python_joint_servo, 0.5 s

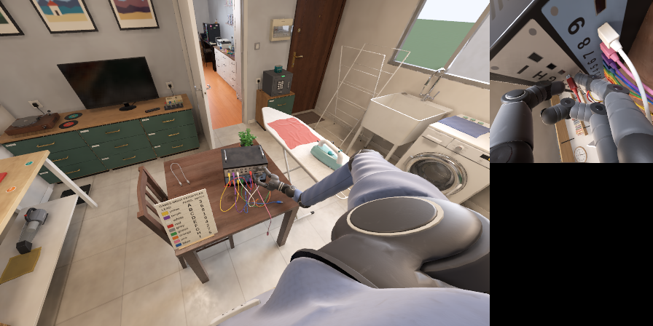R joints 42 59 -113 72 70 13 -57, 751 -523 892, 89 45 5, -24 57 -78, 0, tips 0 -22 169, 15 14 178, -15 -25 119. Torso joints 917. Base. Camera 125 -55 1737, 61 -39 -69, -54 -84 0
arm.servo_j([0.733, 1.036, -1.970, 1.253, 1.223, 0.219, -0.996])
arm.gripper.move(0.000)
arm.move_thumb(0.000, -0.022, 0.169)
arm.move_index(0.015, 0.014, 0.178)
arm.move_middle(-0.015, -0.025, 0.119)
torso.move(0.917)
base.move(0.000, 0.000, 0.000)

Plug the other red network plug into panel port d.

arm.servo_j([0.733, 1.028, -1.964, 1.265, 1.224, 0.202, -1.026])
